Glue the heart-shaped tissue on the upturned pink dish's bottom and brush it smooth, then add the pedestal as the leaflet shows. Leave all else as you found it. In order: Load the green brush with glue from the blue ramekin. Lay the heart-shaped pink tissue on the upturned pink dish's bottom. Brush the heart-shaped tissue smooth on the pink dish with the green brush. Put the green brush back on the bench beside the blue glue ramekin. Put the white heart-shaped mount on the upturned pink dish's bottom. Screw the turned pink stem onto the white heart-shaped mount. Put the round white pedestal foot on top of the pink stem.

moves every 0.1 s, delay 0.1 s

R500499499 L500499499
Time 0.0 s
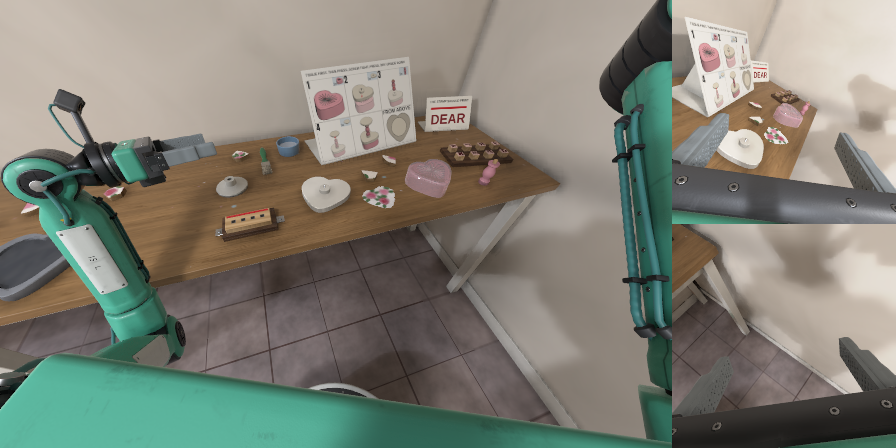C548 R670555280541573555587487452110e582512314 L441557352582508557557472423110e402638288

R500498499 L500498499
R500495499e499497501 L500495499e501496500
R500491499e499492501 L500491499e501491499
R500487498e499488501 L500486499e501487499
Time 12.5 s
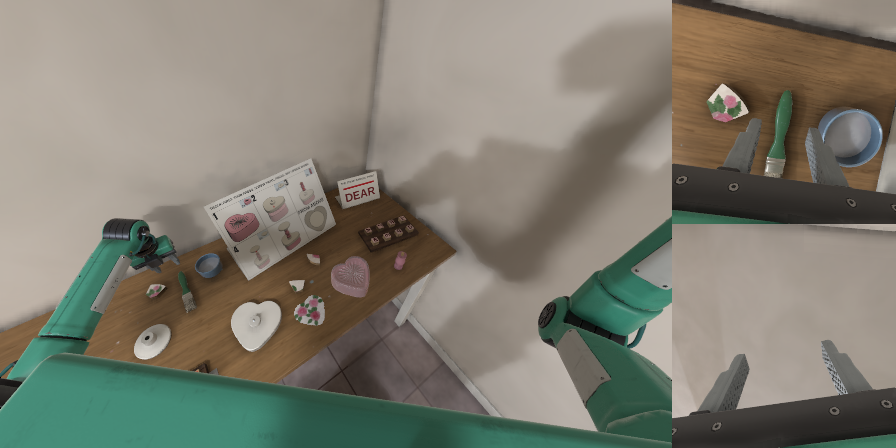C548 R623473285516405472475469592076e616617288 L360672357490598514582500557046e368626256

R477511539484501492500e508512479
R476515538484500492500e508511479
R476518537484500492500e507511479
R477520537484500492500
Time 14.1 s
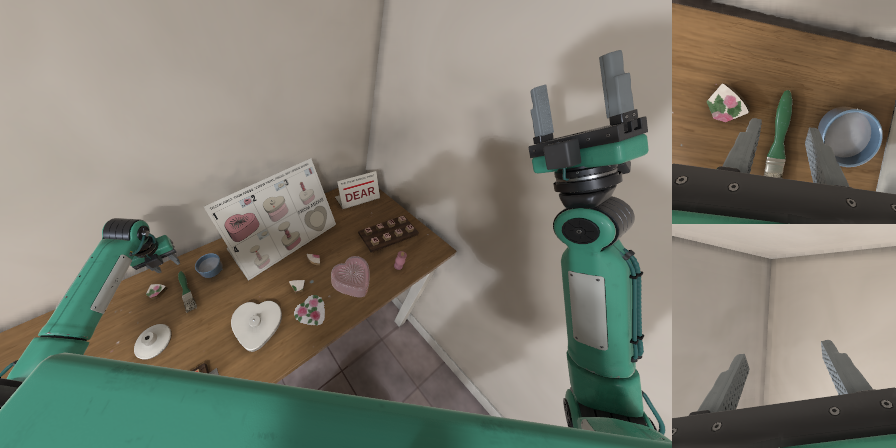C548 R580528346470428563483569570076e619636254 L360672357490598514582500557046e368626257

R480551514485498493500e494509481
R480552511485498493500
R482553508484498493500
R483553505484498493500
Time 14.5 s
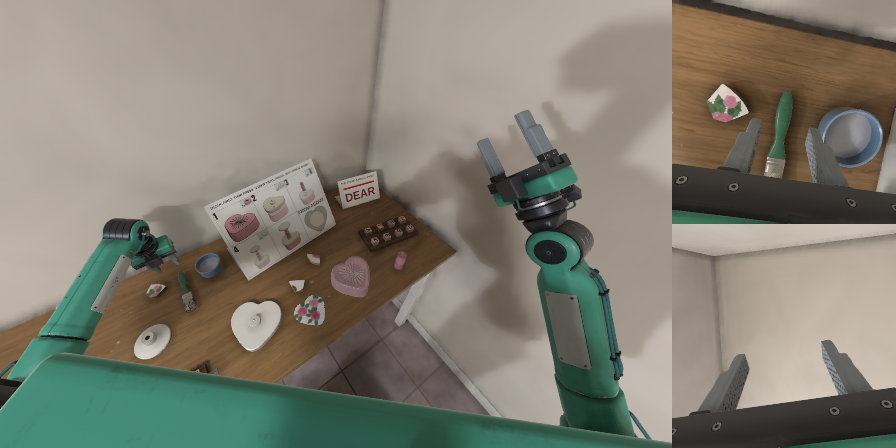C548 R571551353462449577489585552076e615641245 L360672357490598514582500557046e368626257

R483553501485498493500e498505479
R483554499485498493500e497504478
R484555496485497493500e498503478
R485554494486497493500e498502478
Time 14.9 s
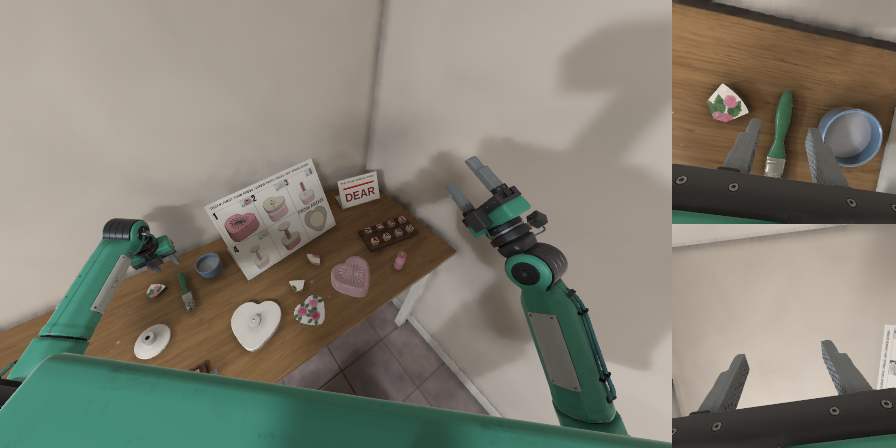C548 R563576354456472585498595530076e614643235 L360672357490598514582500557046e368626257

R486554491486498494500e498502478 L501499499
R487553488486498494500e498502479
R487553485485497493500e498501479
R487552483485497493500e498499479
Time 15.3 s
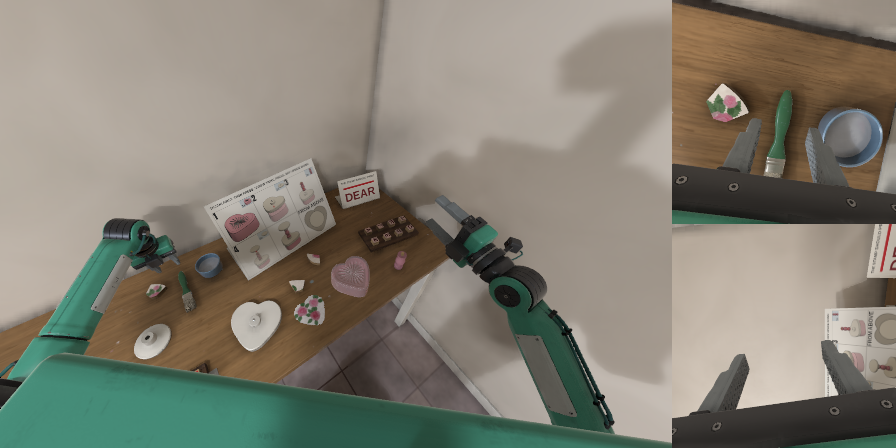C548 R557600350451496587507599509076e613644224 L360672357490598514582500557046e368626257

R488552480486497494500e499498478
R489551477486497494500e501497478
R490550474486497494500e501496478
R490549472486497494500e500496478
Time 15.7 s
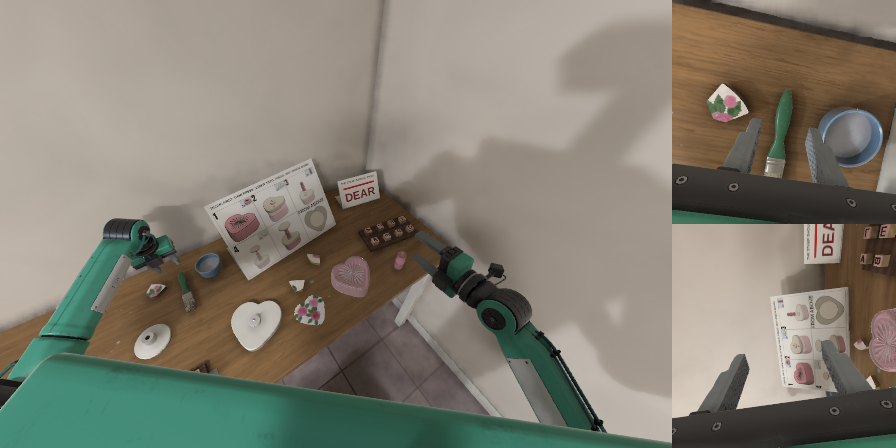C548 R551623341448519583516598488076e612643214 L360672357490598514582500557046e368626257

R490548470486497494500e500496479
R491546470487496494500e500495481
R492545471487496494500e499496483
R493543473488497494500e498497486
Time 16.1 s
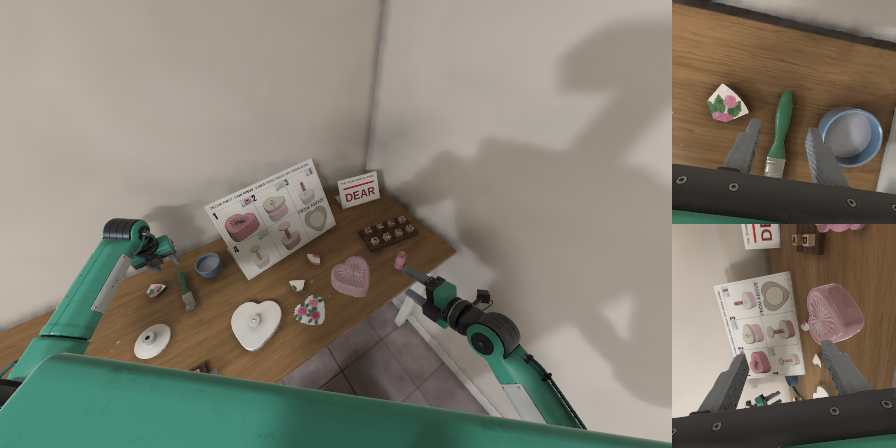C548 R547645328446540574526591469076e612641204 L360672357490598514582500557046e368626257

R494533478491498495500e498498490
R496522485494499497500e498499494
R499511491496499499500e499500498
hold
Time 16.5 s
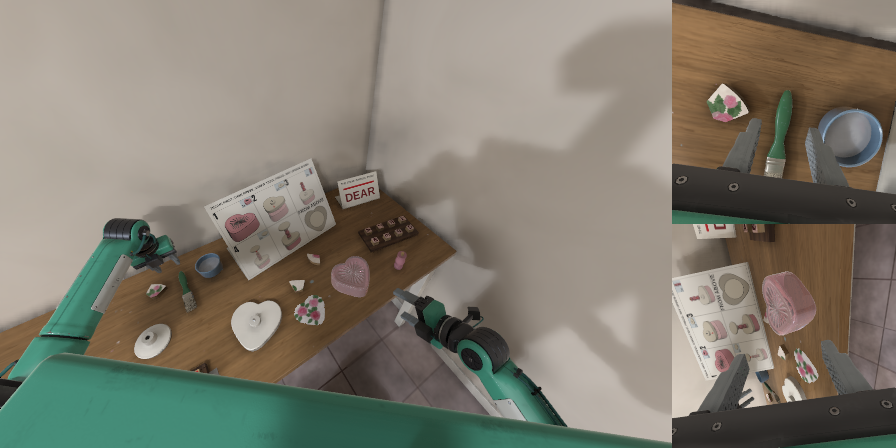C548 R544658320447552567532585459076e611640199 L360672357490598514582500557046e368626257

hold
hold
R500499499
L501500499
L501509498
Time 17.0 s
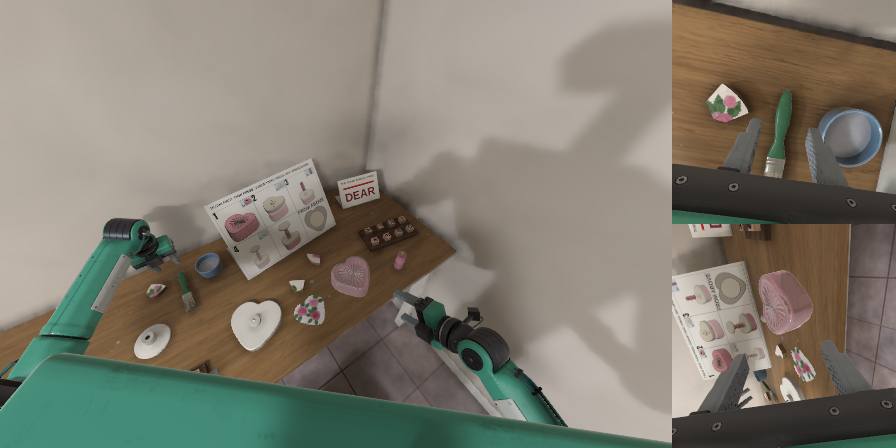C548 R544658320447553566533585458076e611640198 L360672357490598514582500557046e368626257

L502519498500499500500
L503528498
L503532499500499500500e512511500
L502527499
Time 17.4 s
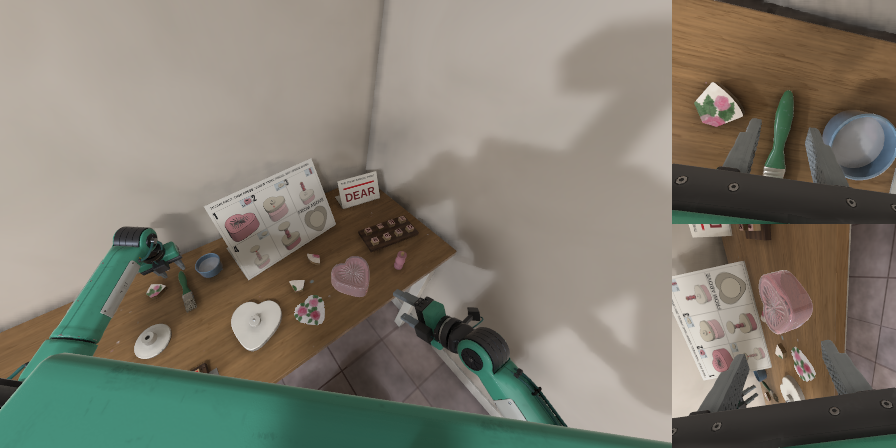C548 R544658320447553566533585458076e611640198 L361682357490599514582500558046e370628257

L501520500
L500516501
L500513501
L500506500
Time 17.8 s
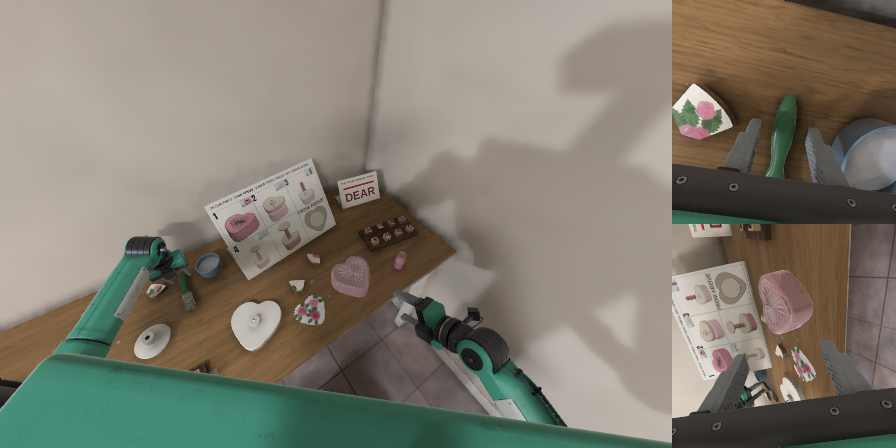C548 R544658320447553566533585458076e611640198 L361692357490599514582500558046e374631257

L500501499
hold
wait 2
L501501500
L501503500
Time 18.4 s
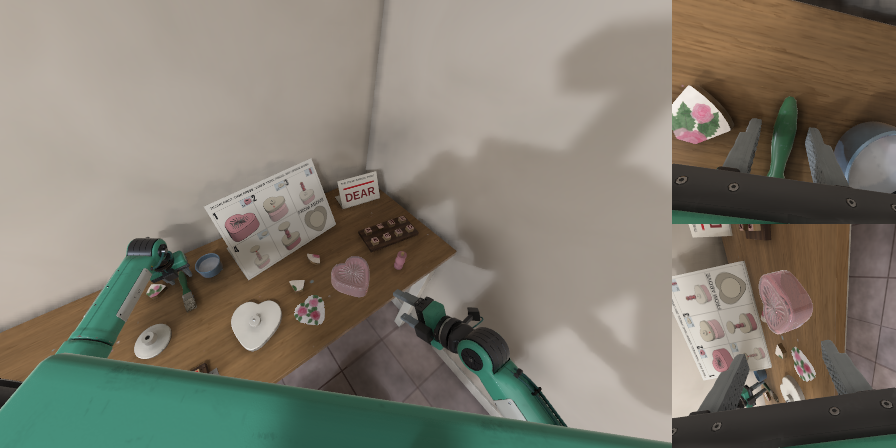C548 R544658320447553566533585458076e611640198 L361693357490599514581500558046e374632258

L501503499
L500503498
L500504498
L501504499
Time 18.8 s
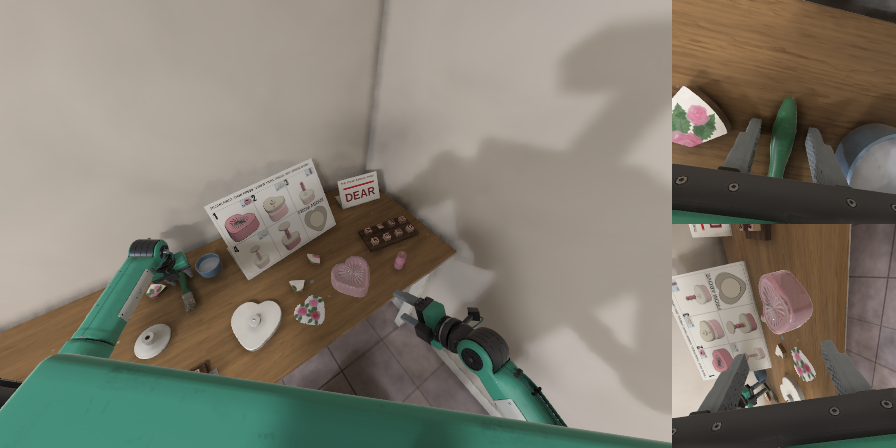C548 R544658320447553566533585458076e611640198 L361695357490599514582500558046e375632258

L501499499
hold
hold
hold
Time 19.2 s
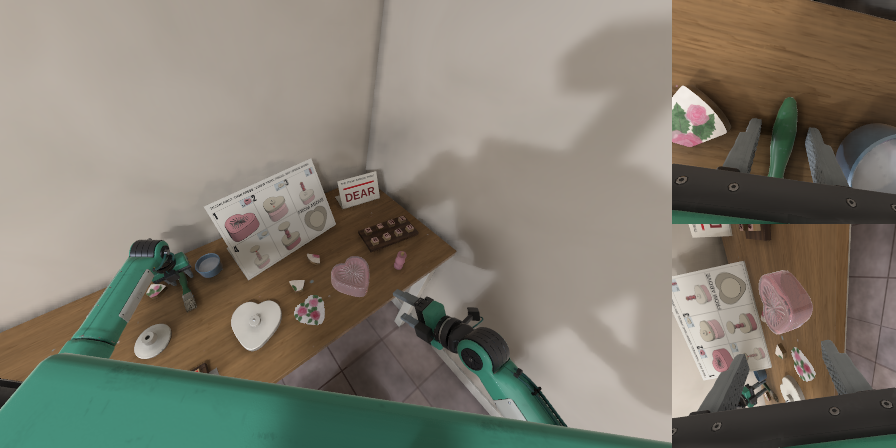C548 R544658320447553566533585458076e611640198 L361695357490599514582500558046e375632258

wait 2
L500498500
L500498500500500500460
L500498499500500500460
L501498499500500500464
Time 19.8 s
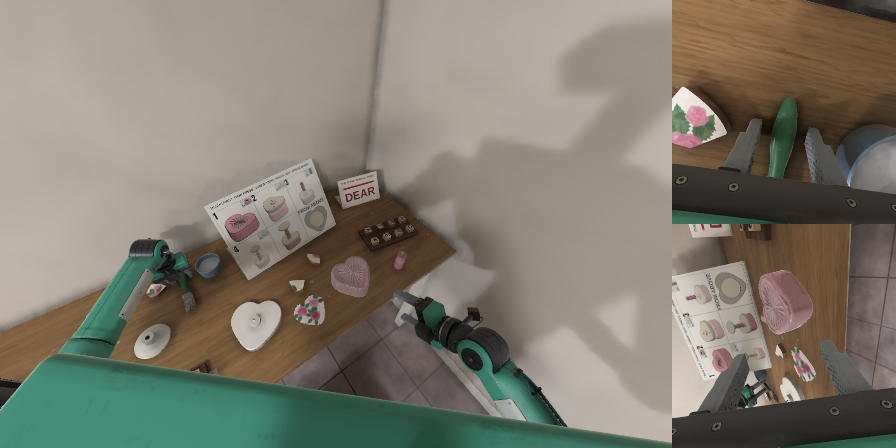C548 R544658320447553566533585458076e611640198 L361695357490599514581500558036e375632258

L501498499
hold
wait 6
L500498498
hold
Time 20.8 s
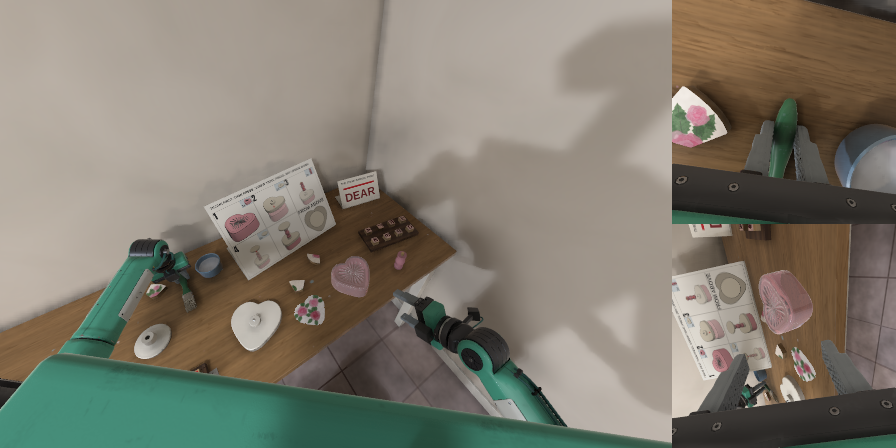C548 R544658320447553566533585458076e611640198 L361695357490599514581500558021e375632258

hold
L501499499
hold
L501497499
L501488499
L500479499
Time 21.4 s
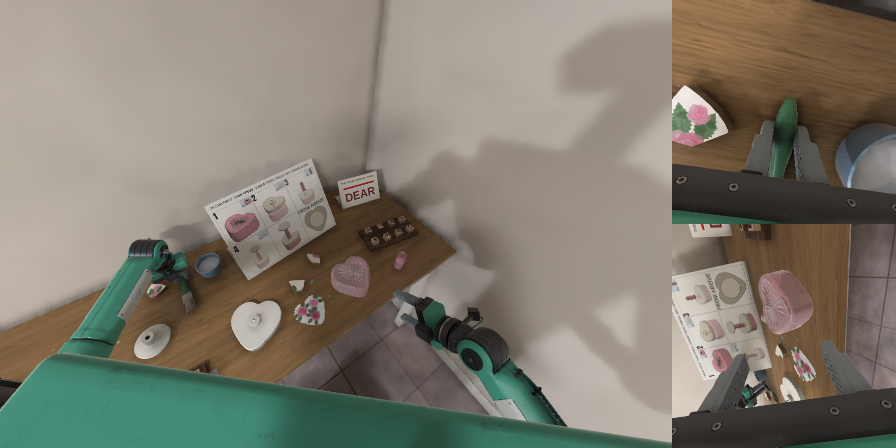C548 R544658320447553566533585458076e611640198 L361694357490599514581500558021e374632258

L501471500
L501467502501500500500
L500467506504502501500e494495501
L501469511508505501500
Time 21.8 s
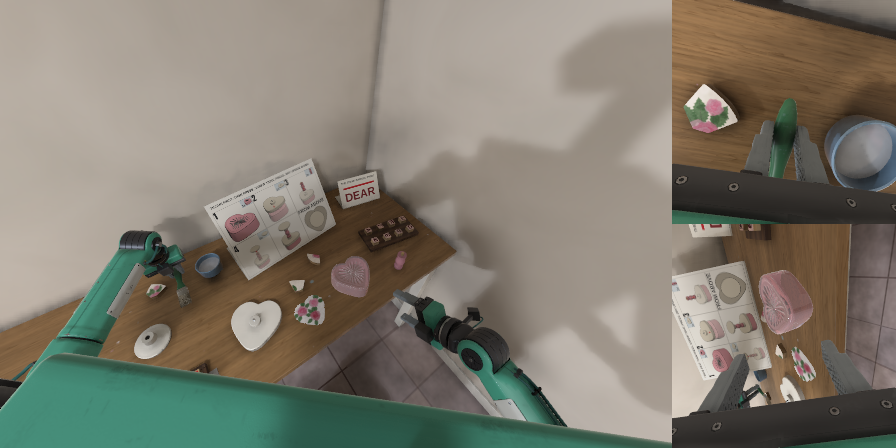C548 R544658320447553566533585458076e611640198 L361683358490598515581500558021e371629257

L501469518511507502500
L501468522514509502500
L503470523515510503500
L504472522515509503500
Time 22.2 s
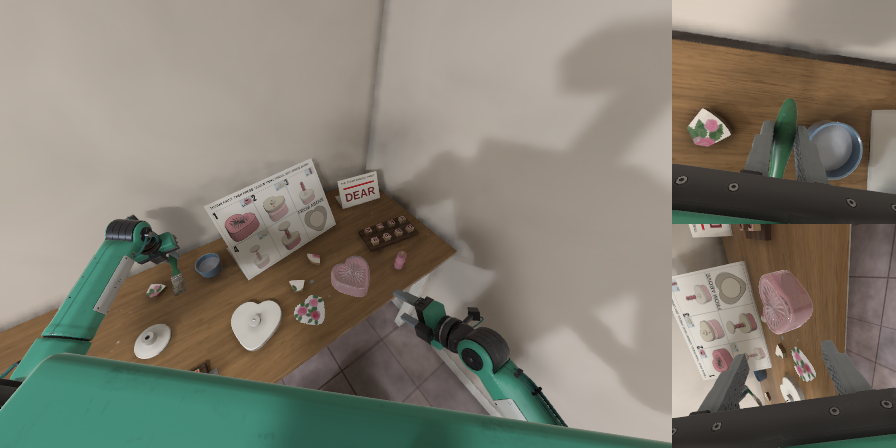C548 R544658320447553566533585458076e611640198 L361669366490595531587493549021e368627257

L506474521515509504500
L508477519515509504500
L510479518516508505500e506506494
L511482516516508505500e508508493
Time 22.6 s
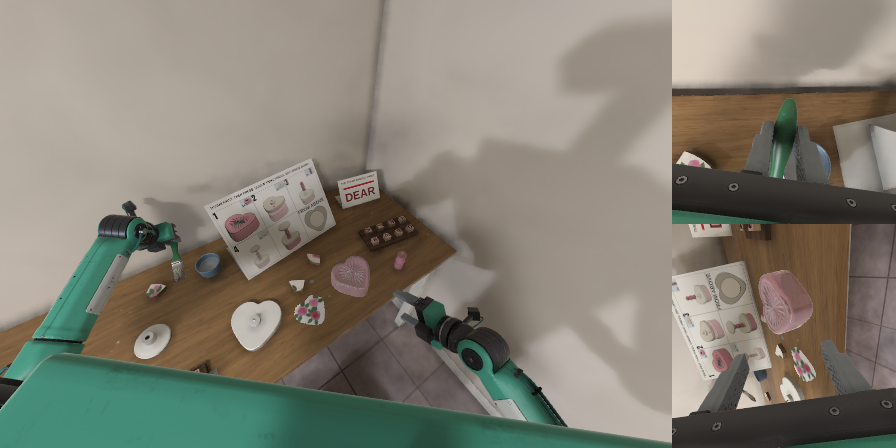C548 R544658320447553566533585458076e611640198 L363659375491585553594489534021e368626255

L514485514516508505500
L515487513515508506500
L517490511515507506500
L520493510516507506500
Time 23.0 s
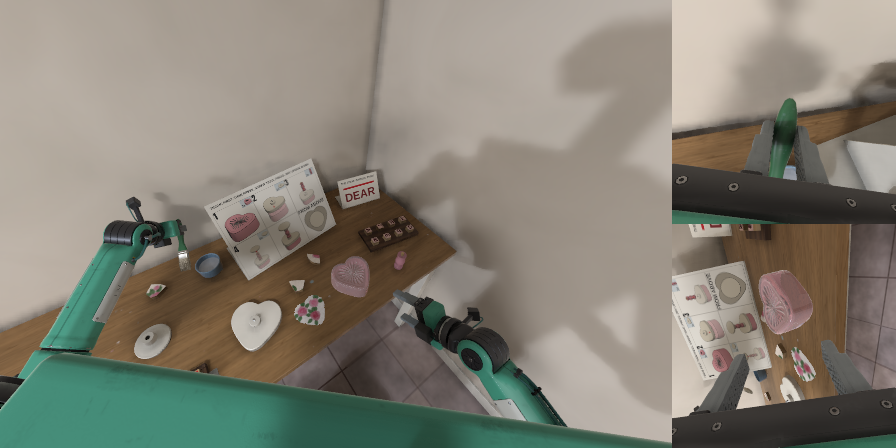C548 R544658320447553566533585458076e611640198 L369653383492569572598491519021e371630252

L523495508516506506500
L525497506514505506500
L521499504511504505500
L514499503508503504500
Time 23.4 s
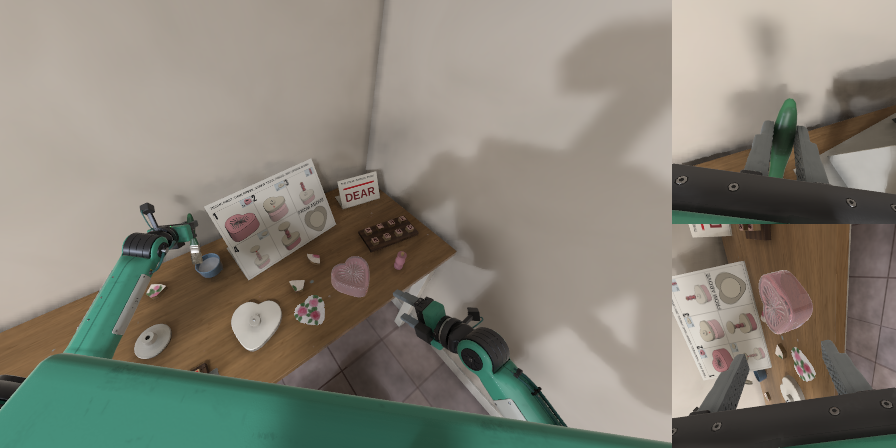C548 R544658320447553566533585458076e611640198 L378651387494550586600497509021e377636248

L507499501504502502500
hold
hold
L501505498
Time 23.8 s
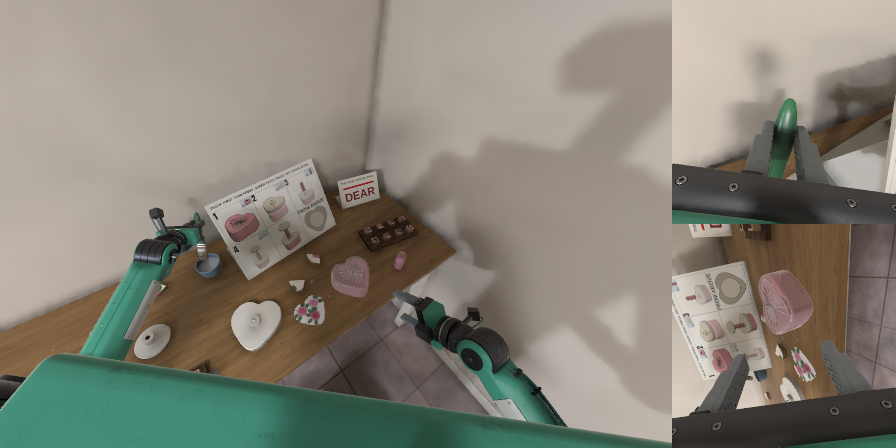C548 R544658320447553566533585458076e611640198 L382651388495544590600500505021e380638247

L501511498
L501514498
L500515498
L500516498
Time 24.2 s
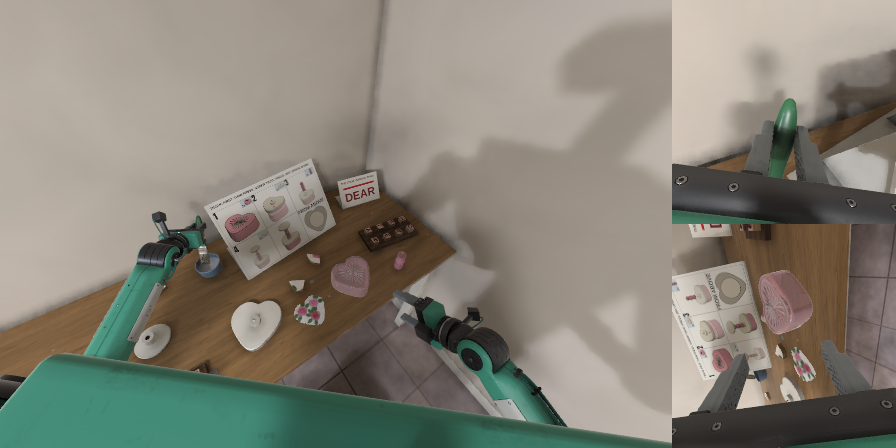C548 R544658320447553566533585458076e611640198 L382655387495544590600500505021e381639246

L501516498
L501514497
L500509498
L500497499
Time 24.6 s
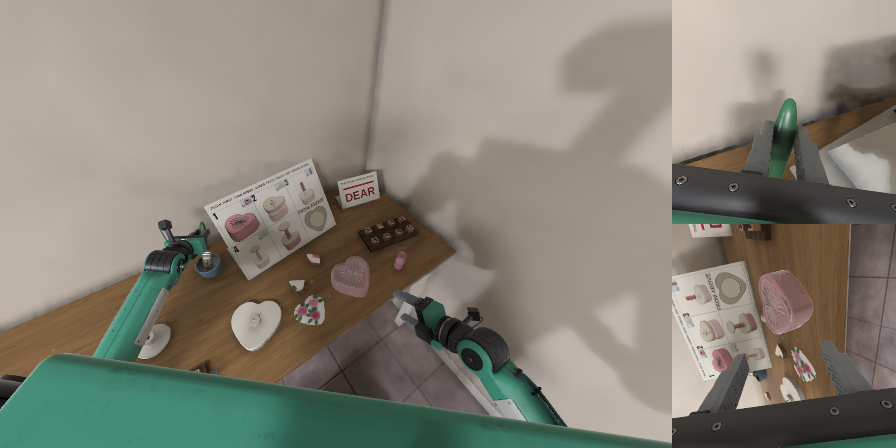C548 R544658320447553566533585458076e611640198 L382663387495544590600500505021e384641245

L501484500e494497502
L500476500e492495503
L501475499e493495502
L508479490500503500500
